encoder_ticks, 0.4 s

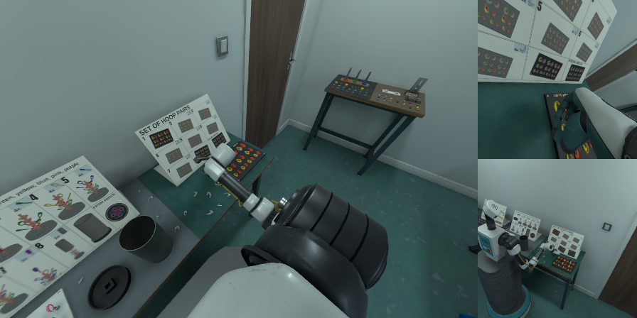R joints 6 20 104 -3 -79 40, 457 -390 40, 0 1 -100, 80 -60 0, 0, tips 17 38 107, 19 52 109, 7 44 66, -10 41 59, -22 41 53. Torso joints 411. Base. Head -48 47. Camera 47 -64 664, 45 -51 -74, -75 -66 0
2111,2276,3226,2015,1145,2505,0,17,38,107,19,52,109,7,44,66,-10,41,59,-22,41,53,411,0,0,2048,1497,2582

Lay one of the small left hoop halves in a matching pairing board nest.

2115,2308,3198,1958,1079,2688,0,18,42,105,20,48,106,7,45,66,-10,41,58,-21,40,54,411,0,0,2048,1497,2582
